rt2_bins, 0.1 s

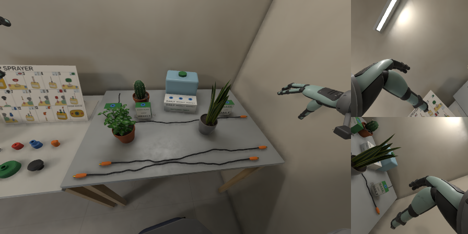R 380 -502 285, 41 -27 -87, 91 18 38, 81, tips 13 -10 103, 20 89 104, 5 90 105. L 525 224 427, 70 1 -72, -71 18 -69, 81, tips 13 10 103, 20 -89 104, 5 -89 105. Base. Head -16 34. Camera 198 -25 516, 65 -23 -72, -27 -96 6

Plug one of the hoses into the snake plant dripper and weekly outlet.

0 128 128 128 128 128 128 0 128 128 128 128 128 128 128 128 128 121 120 111 129 152 128 0 128 128 128 128 128 128 128 128 128 128 128 128 128 128
